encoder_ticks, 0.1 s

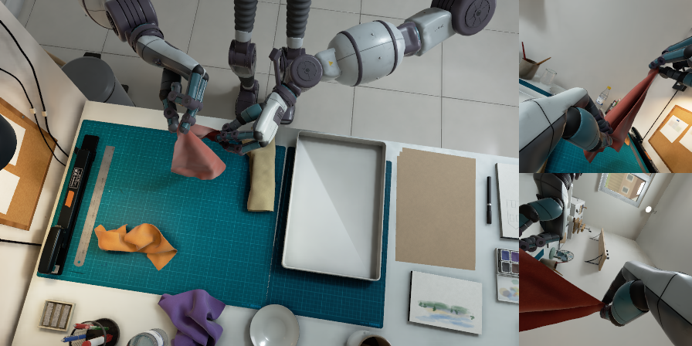R joints 23 39 -20 131 36 -22 -62, 647 -108 370, 98 9 -16, -3 94 34, 0, tips 19 50 153, 25 68 155, 9 56 78. L joints 34 40 -59 117 -33 -30 140, 586 -51 168, 32 -88 -36, -95 -27 -19, 0, tips 19 -48 154, 30 -61 154, 6 -59 153. Torso joints 529. Base. Camera 924 78 1038, -29 -3 -96, -14 99 1
2311,2489,1821,3534,2463,1799,1348,0,19,50,153,25,68,155,9,56,78,2439,2509,1373,3381,1672,1709,3641,0,19,-48,154,30,-61,154,6,-59,153,529,0,0,2048

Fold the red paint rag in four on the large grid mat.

2295,2463,1845,3542,2453,1774,1365,0,22,63,149,27,55,151,9,56,78,2461,2518,1353,3389,1684,1690,3638,0,23,-65,148,29,-52,151,7,-58,153,528,0,0,2048
